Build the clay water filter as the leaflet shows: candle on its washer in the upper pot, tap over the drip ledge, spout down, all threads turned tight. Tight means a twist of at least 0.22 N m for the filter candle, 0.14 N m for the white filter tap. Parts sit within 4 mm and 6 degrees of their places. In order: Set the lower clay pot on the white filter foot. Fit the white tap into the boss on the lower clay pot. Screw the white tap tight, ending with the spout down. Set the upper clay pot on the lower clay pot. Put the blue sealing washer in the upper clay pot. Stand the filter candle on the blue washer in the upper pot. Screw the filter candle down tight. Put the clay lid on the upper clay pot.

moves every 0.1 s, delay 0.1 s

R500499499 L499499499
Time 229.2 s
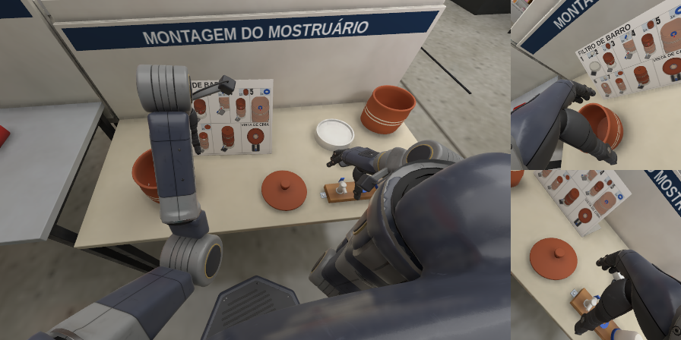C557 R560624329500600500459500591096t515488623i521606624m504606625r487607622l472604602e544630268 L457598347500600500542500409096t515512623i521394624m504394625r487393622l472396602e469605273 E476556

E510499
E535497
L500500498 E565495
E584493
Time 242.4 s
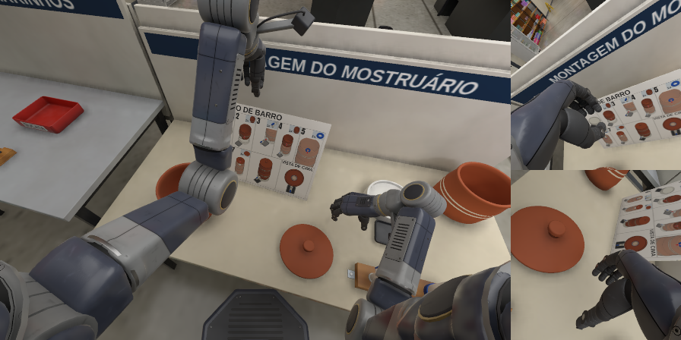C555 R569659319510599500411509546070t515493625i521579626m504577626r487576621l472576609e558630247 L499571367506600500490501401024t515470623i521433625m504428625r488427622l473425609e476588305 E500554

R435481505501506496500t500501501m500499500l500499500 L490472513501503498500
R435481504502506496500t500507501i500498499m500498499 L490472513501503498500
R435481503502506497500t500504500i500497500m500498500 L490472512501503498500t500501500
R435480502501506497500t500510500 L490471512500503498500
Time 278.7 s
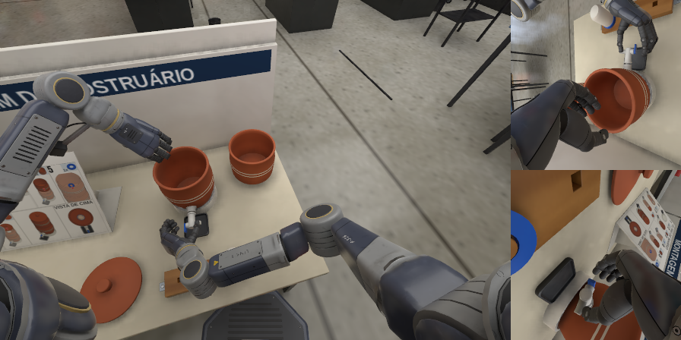C555 R444663314504544590403525492059t512510624i521584625m503584626r487585622l473587609e538612293 L426611349488586550415465540036t515479624i521428625m504428625r487427622l473425609e382582272 E500554

R502511499
Rt503500501
Rt503501501
Rt503502501
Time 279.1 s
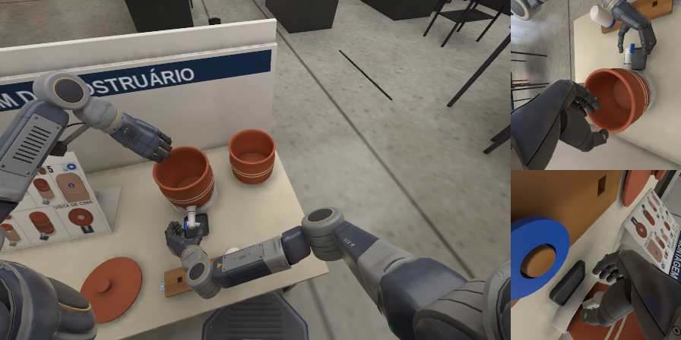C555 R445669315504544590404525492062t514506624i521584625m503584626r487585622l473587609e539613292 L426611349489586550415465540036t515479624i521428625m504428625r487427622l473425609e382582272 E500554

Rt503503500
hold
Rt501503500
hold
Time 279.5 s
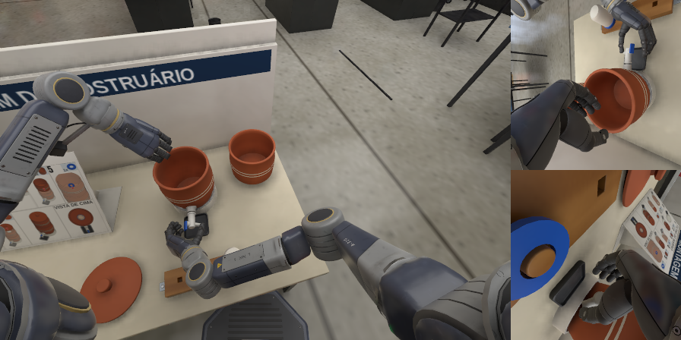C555 R445668314504544590404525492061t516508625i521584625m503584626r487585622l473587609e539613292 L426611349488586550415465540036t515479624i521428625m504428625r487427622l473425609e382582272 E500554

R500500500t500502500
R496506500501500500500t500502499
R492512499t500503499
R487512498
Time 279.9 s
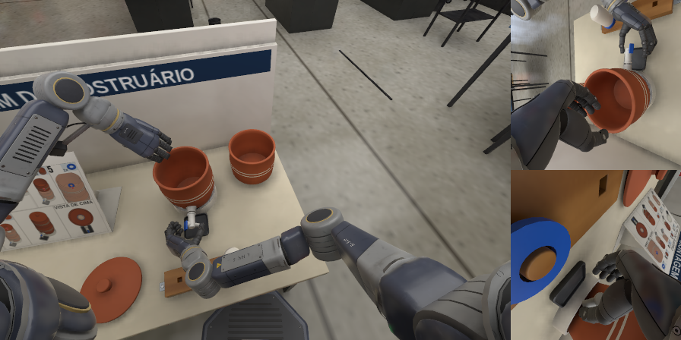C555 R444670315504544590404525492060t516508625i521584625m503584626r487585622l473587609e537613291 L426611349488586550415465540036t515479624i521428625m504428625r487427622l473425609e382582272 E500554

R484509497
R482502496t500502500
R482496495e479492499
R484489496
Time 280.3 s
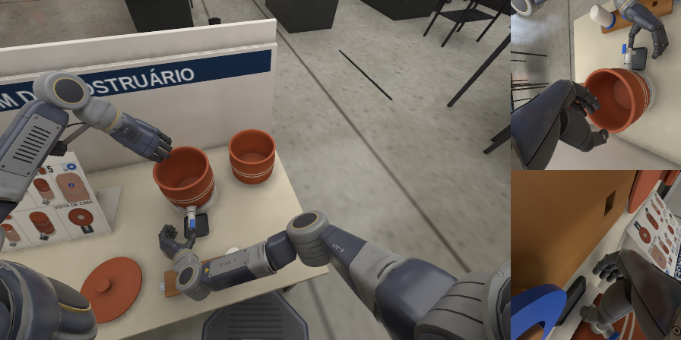C555 R437674314504544590404525492059t516509624i521584625m503584626r487585622l473587609e529612288 L426611349488586550415465540036t515479624i521428625m504428625r487427622l473425609e382582272 E500554

R488484497t499502501
R494481498
R500480499
R507480502t497500500
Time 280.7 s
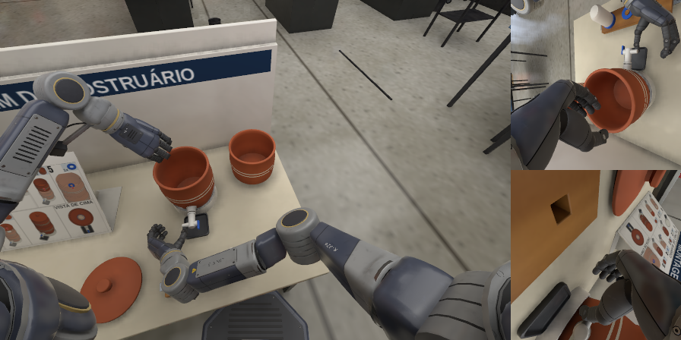C555 R432668312504544590404525492058t517511625i521584625m503584626r487585622l473587609e525610289 L426611349488586550415465540036t515479624i521428625m504428625r487427622l473425609e382582272 E500554

R512483503
R517489503
R519494503t497497500
R520500503t498495500
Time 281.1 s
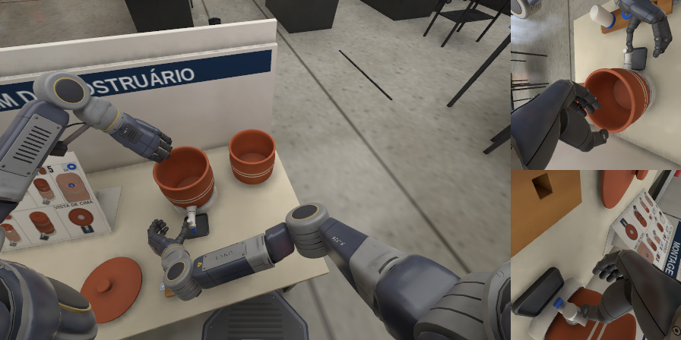C555 R436661313503544590403525492055t515513625i521584625m503584626r487585622l473587609e531610292 L426611349489586550415465540036t515479624i521428625m504428625r487427622l473425609e382582272 E500554

R519507503
R515513502t501495499e512503500
R511516501t502496499e506503499
R505518501e500503496
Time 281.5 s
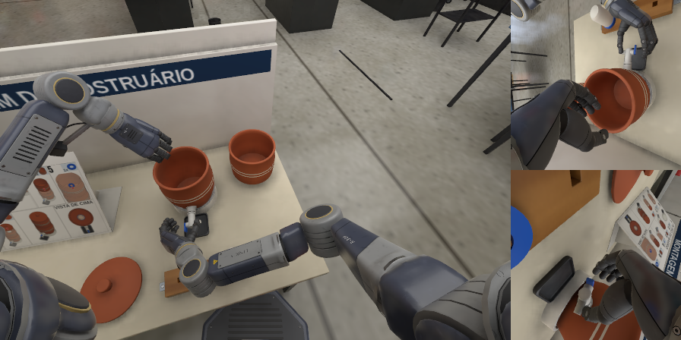C555 R443663315504544590403525492059t512510624i521584625m503584626r487585622l473587609e538612293 L426611349488586550415465540036t515479624i521428625m504428625r487427622l473425609e382582272 E500554

R498519500t503498500e494503494
R492517497t504500500e487501494
R487513496t504501501
R483507496t503502501
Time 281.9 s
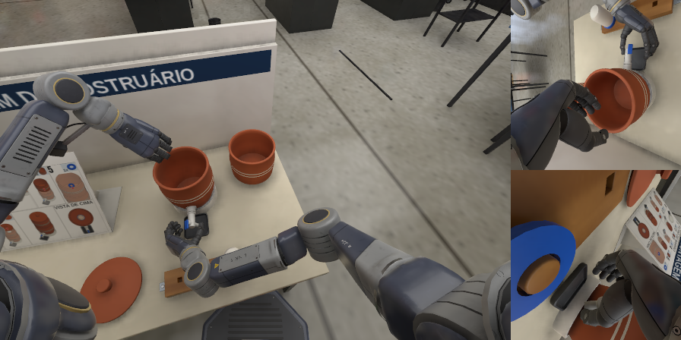C555 R443672315504543590404525492063t514506624i521584625m503584626r487585622l473587609e536613291 L426612349488586550415465540036t515479624i521428625m504428625r487427622l473425609e382582272 E500554

R482502495t502503501
R483495496t501504500
R484489496t500505500
R489484497
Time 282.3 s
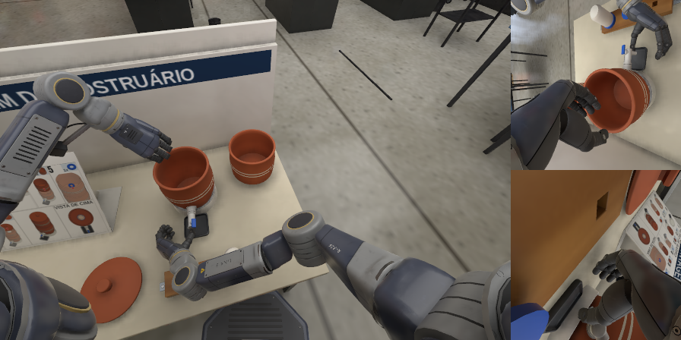C555 R435673314504544590404525492062t517506625i521584625m503584626r487585622l473587609e527612288 L426612349488586550415465540036t515479624i521428625m504428625r487427622l473425609e382582272 E500554

R494481498t498504500
R500480500
R506480501t497502500
R512483502t496500500
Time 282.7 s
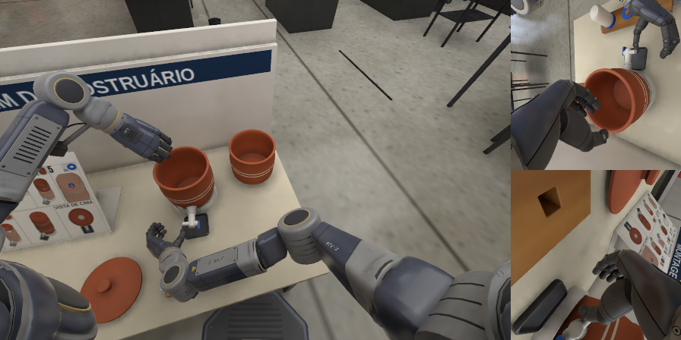C555 R432666313504544590403525492058t518511624i521584625m503584626r487585622l473587609e526610290 L426612349489586550415465540036t515479624i521428625m504428625r487427622l473425609e382582272 E500554

R517488503t496499500e516500509
R519495504t496497500e518501507
R520500504e519503504
R519507503t499495500e517505501
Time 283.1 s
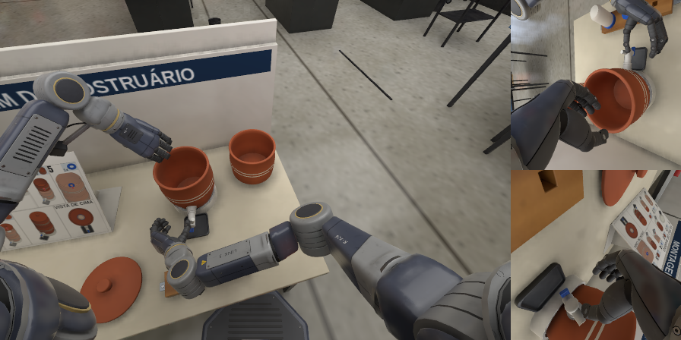C555 R438660314503544590403525492055t514514624i521584625m503584626r487585622l473587609e533610293 L426611349489586550415465540036t515479624i521428625m504428625r487427622l473425609e382582272 E500554

R516513502t501495500e513505498
R510516501t502495500e507504496
R505518500t503496500e501504495
R502512500e499503497
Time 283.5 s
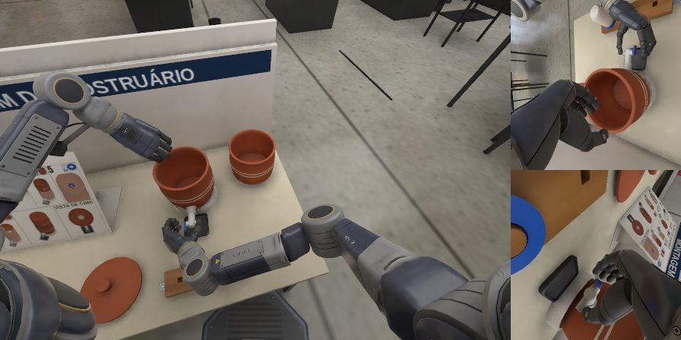C555 R444665316504544590404525492060t512509624i521584625m503584626r487585622l473587609e539612292 L426611349488586550415465540036t515479624i521428625m504428625r487427622l473425609e382582272 E500554

R501504499t503499500e499501499
Rt503501500
hold
Rt502500500i500496500m501496500r500497500l500497500
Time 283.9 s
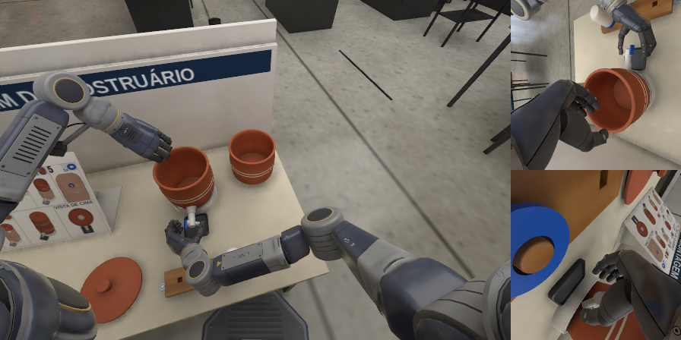C555 R445669316504543590404525492062t514506624i521584625m503584626r487585622l473587609e539613292 L426612349489586550415465540036t515479624i521428625m504428625r487427622l473425609e382582272 E500554

R501499499500500494500t501501500i500495500m501495500r500495500l500490500
R501497499501500486500i500495500m500495500r500495500
R501495499501499477500t500501500i500495500m500495500r500495500l500496500
R502495499501499469500i500495500m500495500r500495500l500498500
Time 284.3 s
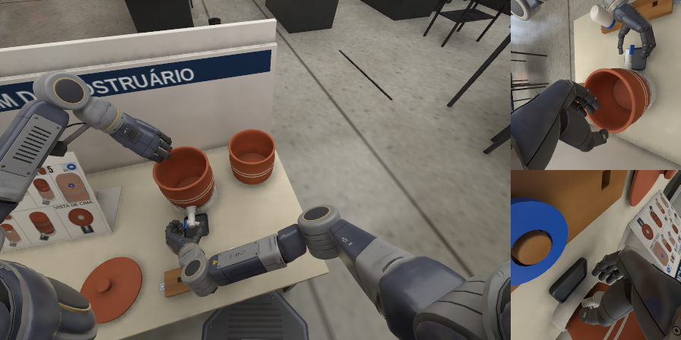C555 R445668316508542590407535492057t515507624i521579625m504580626r487581622l473579609e535611292 L426611349488586550415465540036t515479624i521428625m504428625r487427622l473425609e382582272 E500554

R503495498501499466500t500509500i500497500m500498499
R503495497501499467500t500504500i500498500m500498500
R502495497500499471500t500506500r500499500
R502496497500500477500t500508500i500496500m500495500r500496500l500497500e469486489
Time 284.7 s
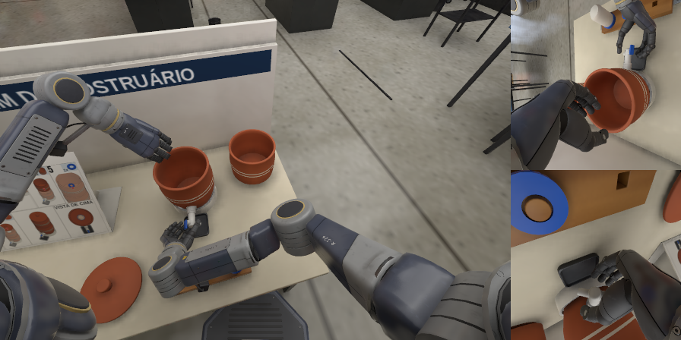C555 R447666316525532591434575492048t515512624i521575625m504576625r487576622l473577609e519604291 L426612349488586550415465540036t515479624i521428625m504428625r487427622l473425609e382582272 E500554

R503497498500500484500t500512500i500495500m500495500r500495500l500496500e478489491
R502498500500500490500t500505500m500495500r500495500l500496500
R501499500500500495500t500504500i500495500m500495500r500495500l500496500
Rt500504500i500495500m500495500r500495500l500496500
